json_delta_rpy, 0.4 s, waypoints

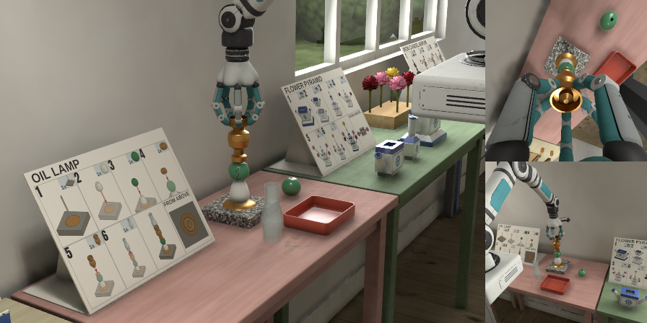R 683 -11 260, 0 0 -100, -92 39 0, 44, tips 0 -30 146, 29 -9 146, 18 25 146, -18 25 146, -29 -9 146. Camera -245 1483 687, 50 -81 -29, -85 -52 -1

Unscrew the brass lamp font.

{"arm": {"position": {"x": -0.5, "y": -0.3, "z": 3.7}, "rotation": {"roll": 0.0, "pitch": 0.1, "yaw": 9.0}, "grip": 0.19, "thumb": {"thumb_x": 0.0, "thumb_y": 19.0, "thumb_z": -8.7}, "index": {"index_x": -23.0, "index_y": 7.0, "index_z": -12.0}, "middle": {"middle_x": -15.0, "middle_y": -22.0, "middle_z": -13.0}, "ring": {"ring_x": 15.0, "ring_y": -22.0, "ring_z": -14.0}, "little": {"little_x": 24.0, "little_y": 10.0, "little_z": -13.0}}}
